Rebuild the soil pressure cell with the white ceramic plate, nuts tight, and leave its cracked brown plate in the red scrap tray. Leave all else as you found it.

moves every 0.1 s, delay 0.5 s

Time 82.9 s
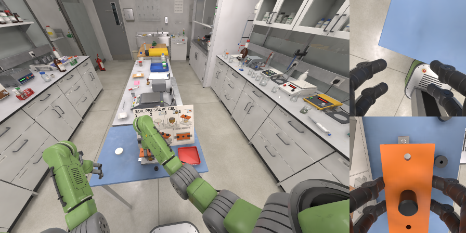C543 R465662339499600501513501401053t519466645i518535646m482535646r482466646e511622284 L393663308500600500587500549057t518537647i518464646m482464646r482536646e436621247

R553508459 L554499532501490499500
R553508459 L554499531501490499500
R554508458 L555498531501490499500
R554508458e518501471 L555498531501490500500e514492525
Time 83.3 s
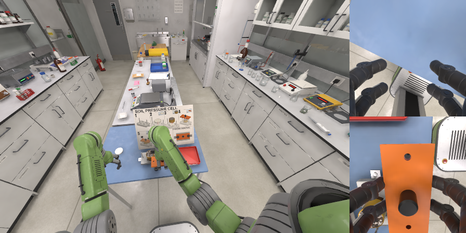C543 R484664325498600502513502401053t519466645i518535646m482535646r482466646e528630266 L412663320499600499580501559057t518537647i518464646m482464646r482536646e439623252

R554508458 L553498530501491500500
R553508458499500499500 L543498524501493499500
R552508459 L530498517501494499500
R542507466 L515499508
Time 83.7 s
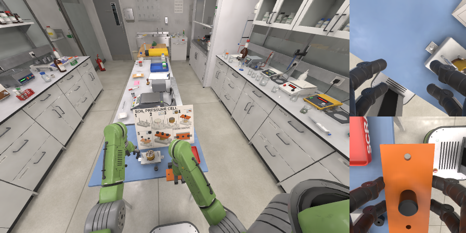C543 R510667305499600501513501401053t519466645i518535646m482535646r482466646e544632244 L439662336499600499569501572057t518537647i518464646m482464646r482536646e444623262

R530505474 L504499502
R516503485
R505501494
hold
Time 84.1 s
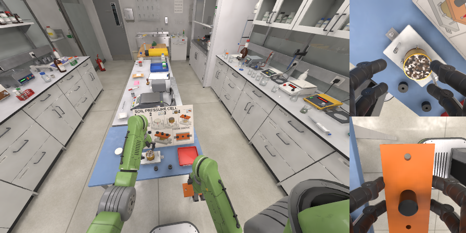C543 R529670290499600501513501401053t519466645i518535646m482535646r482466646e551633220 L454662345499600499562501578057t518537647i518464646m482464646r482536646e449620271

hold
hold
hold
L499499498
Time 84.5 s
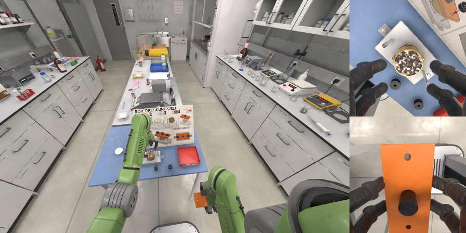C543 R538671284499600500513500401053t519466645i518535646m482535646r482466646e550632211 L456662346499600500562501579057t518537647i518464646m482464646r482536646e450620273

R499500498
hold
hold
hold
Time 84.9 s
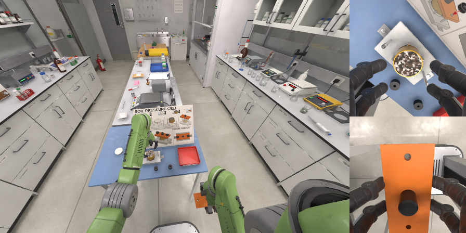C543 R538671283500600500513500401053t519466645i518535646m482535646r482466646e550632211 L456662346499600500562500579057t518537647i518464646m482464646r482536646e450620272

hold
Re500505501 L500511498
L500523499
L500529499
L500527500t500497500i500503500m500503500r500497500
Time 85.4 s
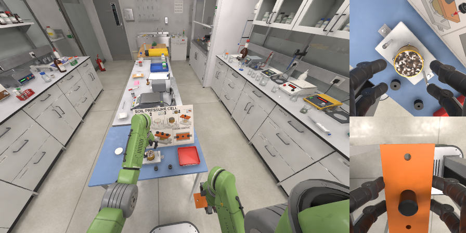C543 R538672283500600500513500401053t519466645i518535646m482535646r482466646e550632211 L456662346499600500562500579057t518537647i518464646m482464646r482536646e450620272

L500519499t500492500i500508500m500508500r500492500
L500507499t500495499i500507499m500507499r500493499
L500501499t500479494i500530491m500530491r500470491
Lt500497500i500503500m500503500r500497500
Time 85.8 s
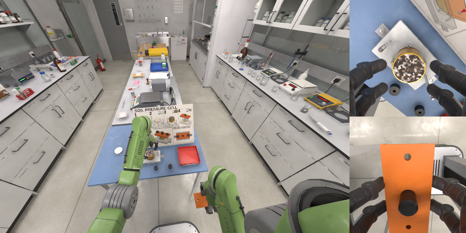C543 R538670283500600500513500401053t519466645i518535646m482535646r482466646e550631211 L456670346499600499562501579056t518536647i518464646m482464646r482536646e450624272

Lt500492499i500512498m500511498r500488498
Lt500473490i500538483m500536484r500462483
Lt500458476i500556461m500555462r500444461
Lt499460478i500554463m500553464r500446463
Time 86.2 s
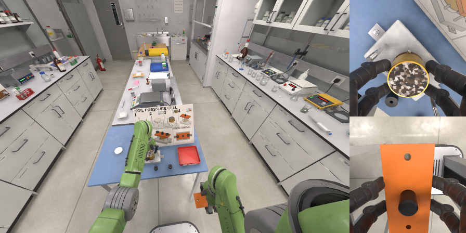C543 R538670283500600500513500401053t519466645i518535646m482535646r482466646e550631211 L456674346499600500562501579039t518528646i518473645m482474645r482527645e450626271

Lt499466483i500549471m500547472r500452471
Lt499470486i500545475m500543476r500457476
L499496498t499474489i500540480m500539481r500461481
L499480498t499475490i500539482m500537482r500463482
L498465496t499476490i500537482m500536483r500464483
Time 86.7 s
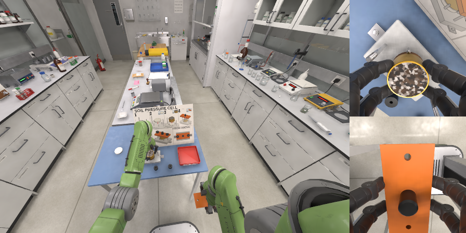C543 R538670283500600500513500401053t519466645i518535646m482535646r482466646e550631211 L456674346499600500562500579035t519525645i518474646m482476645r482525645e450627271

L491470477m500535483
L480485458t499476491i500537483
L462498455m500536483
Re500501501 L448506464t499475490i501538482r501463482e486501466
L440514482e486502484
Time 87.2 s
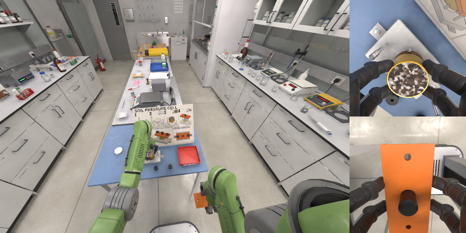C543 R538670283500600500513500401053t519466645i518535646m482535646r482466646e550631211 L456669346500600500562500579036t520526645i518474646m482475645r482525645e450623271

L439520498499500500500r501464483e485504501
L456530504t498476491i501537483
L475536503i501537483m501535484
L490529500
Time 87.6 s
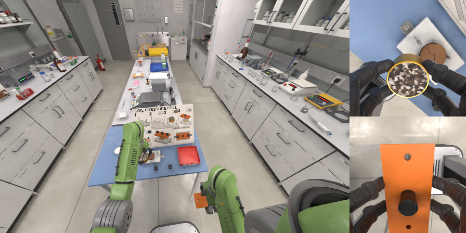C543 R538670283500600500513500401053t519466645i518535646m482535646r482466646e550632212 L444664331500600501562499579036t520526645i518474646m482475645r482525645e445624255

L498516498
L501506498
hold
Li501536483m501535484r501465484
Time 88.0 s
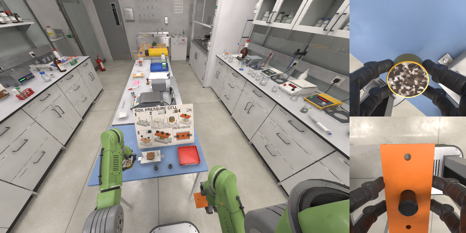C543 R538670283500600500513500401053t519466645i518535646m482535646r482466646e550632211 L423675329501600500562500579036t519526645i518474646m482475645r482525645e441628256

hold
hold
hold
Lt500487496i501520494m501519494r501481494
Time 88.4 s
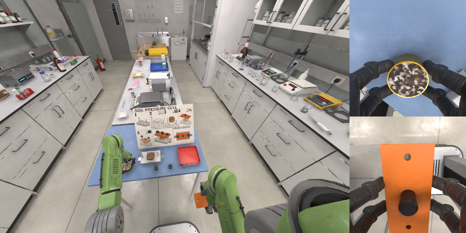C543 R538670283500600500513500401053t519466645i518535646m482535646r482466646e550632212 L421681329500600500562500579036t519526645i518474646m482475646r482525646e440630255

Lt500499500i500501500m500501500r500499500
L500499499t500501500i500499500m500499500r500501500
Lt500501500i500499500m500499500r500501500
L500499499t500501500i500499500m500499500r500501500
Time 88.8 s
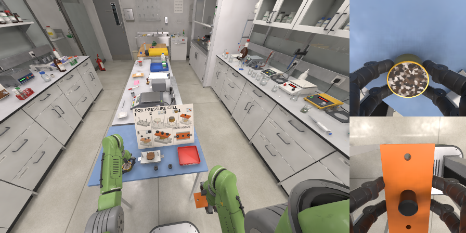C543 R538670283500600500513500401053t519466645i518535646m482535646r482466646e550632212 L421681329500600500562500579037t519527646i518474646m482475646r482526646e440630255

L500497499t500502500i500498500m500498500r500501500
L500489499t499508500i500492500m500491500r500508500
L501478500t499504500i500496500m500494500r500505500
L505462502t499504500i500495500m500494500r500506500
Rt499531490i501454481m501454480r501545480 L512452505i500498500
L530460514r500502500
L547476522
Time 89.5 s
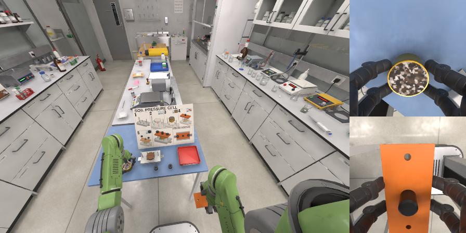C543 R538670283500600500513500401053t519466645i518535646m482535646r482466646e550632212 L421679329500600500562500579047t519532646i518469646m482470646r482530646e440629255

L555489527
L556499527
L549510523
L537518517
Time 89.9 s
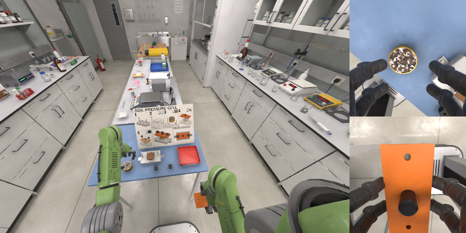C543 R538670284500600500513500401053t518466646i518535646m482535646r482466646e550632212 L428663332500600501562500579055t518536646i518465646m482465646r482536646e442621260

L520517509
L506512502
L500506498
L499502498
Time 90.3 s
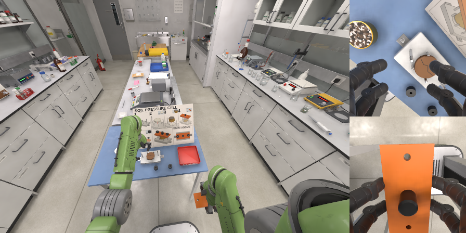C543 R538670283500600500513500401053t518466646i518535646m482535646r482466646e550632211 L450662343499600499562501579055t518536646i518465646m482464646r482536646e448620269

hold
hold
hold
hold
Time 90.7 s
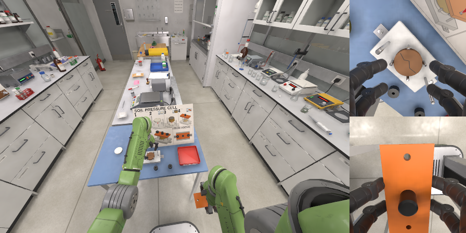C543 R538670283500600500513500401053t518466646i518535646m482535646r482466646e550632211 L456667346500600500562500579055t518536646i518465646m482464646r482536646e450623271

L500510499
L500521499
L500526499
L500525500t500498501i500502501m500502501r500498501
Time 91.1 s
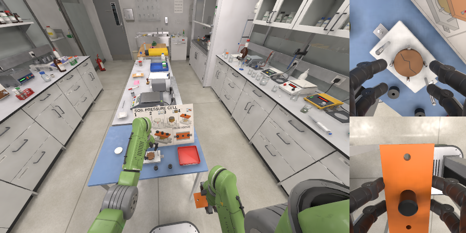C543 R538670283500600500513500401053t518466646i518535646m482535646r482466646e550632212 L456668346500600500562500579055t518536646i518465646m482464646r482536646e450623271

L500516500t500492501i500508501m500508501r500492501
L500507499t500495499i500507499m500507499r500493499
Lt500478494i500531490m500531490r500468490
Lt500462482i500552471m500551471r500448471
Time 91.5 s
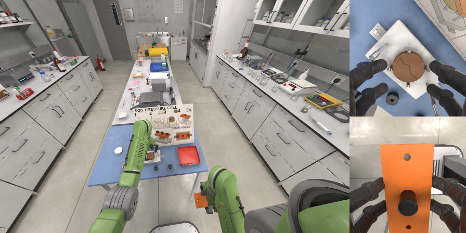C543 R538670283500600500513500401053t518466646i518535646m482535646r482466646e550632212 L456675346500600500562500579055t518536646i518465646m482464646r482536646e450626271

Lt500453471i500559454m500559454r500440454
Lt500457474i500556459m500555460r500443459
Lt499461479i500553465m500552466r500447465
Lt498466483i500549470m500549470r500450470
